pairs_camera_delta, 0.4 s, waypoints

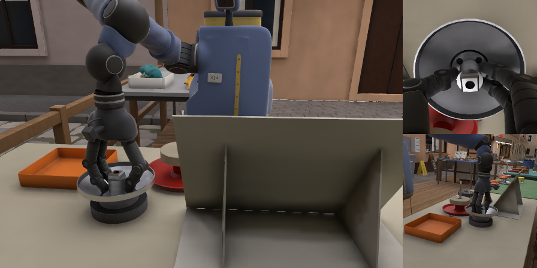R -189 110 665, -1 95 32, -94 -12 33, 33, tips 0 -31 176, 15 25 178, -15 25 178. Base. Camera 1185, 0 -95 -32

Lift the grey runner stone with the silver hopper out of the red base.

position x=+1 y=-44 z=-13 grip=+46 thumb thumb_x=+0 thumb_y=-25 thumb_z=+0 index index_x=+0 index_y=+26 index_z=+0 middle middle_x=+0 middle_y=+28 middle_z=+0 | base forward=+0 left=+0 turn_left=+0.0
